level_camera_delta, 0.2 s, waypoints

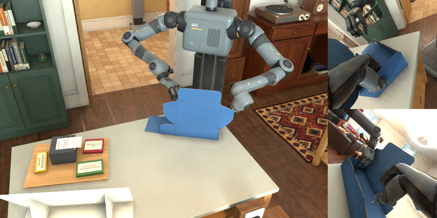R 76 894 1339, 21 89 -41, 50 -46 -73, 31, tips 16 23 124, 26 71 125, 6 71 124, -15 71 121. L 298 982 1233, 0 100 -2, 93 -1 -36, 3, tips 18 -37 123, 24 -58 124, 6 -54 123, -14 -42 57. Base. Camera 1829, 1 58 81, 100 -1 0

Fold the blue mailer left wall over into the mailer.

R460520520503486501501t500500500i500500500m500500500r500499500 L502504500501500499497t506464481i498520491m500514492r500499499 B500500500
